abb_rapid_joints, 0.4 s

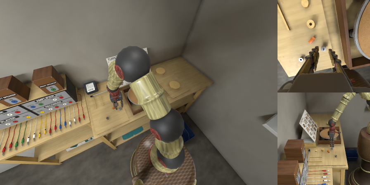R joints -16 22 18 108 0 31 26, 524 144 87, 0 0 -100, -17 -99 0, 38. Torso joints 277. Base. Camera 45 164 900, 54 -24 -80, -41 -91 0
MoveAbsJ [-16.1,21.9,18.5,108.3,0.2,31.3,25.8], vmax, fine, tool0;
g_MoveTo 37.8;
Set_torso [277.0];
Set_base [0.0,0.0,0.0];

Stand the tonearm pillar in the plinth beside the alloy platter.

MoveAbsJ [-16.1,24.9,20.2,107.1,0.2,27.8,25.8], vmax, fine, tool0;
